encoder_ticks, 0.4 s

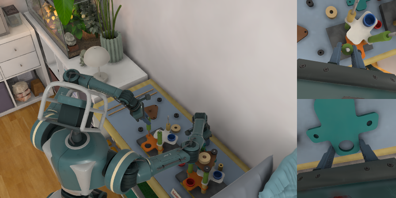R joints 79 32 -95 51 -99 67 -134, 637 -322 23, 19 -8 -98, 41 91 0, 62. L joints 104 19 -102 103 -94 55 34, 466 -61 201, 29 -40 -87, -81 -59 0, 24. Torso joints 322. Base. Camera -539 -740 1480, 61 41 -68, 53 -85 -3
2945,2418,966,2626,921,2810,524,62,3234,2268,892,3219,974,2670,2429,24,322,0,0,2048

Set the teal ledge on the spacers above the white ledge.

2944,2418,966,2626,921,2810,524,57,3169,2260,846,3218,880,2621,2466,34,322,0,0,2048
